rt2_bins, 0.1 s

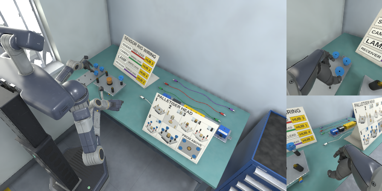R 380 -220 114, 56 33 -76, 48 -88 -3, 32, tips 15 14 124, 16 79 125, 6 43 74, -10 40 66, -21 39 60. L 596 172 94, 43 -40 -81, -68 -73 0, 38, tips 15 -10 124, 15 -83 125, 6 -44 74, -10 -40 66, -21 -39 59. Base. Camera -296 -754 1176, 59 29 -76, 48 -88 4

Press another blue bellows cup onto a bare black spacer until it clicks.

0 128 128 128 128 128 128 171 128 128 128 128 128 128 128 128 128 128 128 128 128 128 128 129 127 125 128 128 128 155 128 128 128 128 128 128 128 128 128 128 128 128 128 128 128 128 128 128
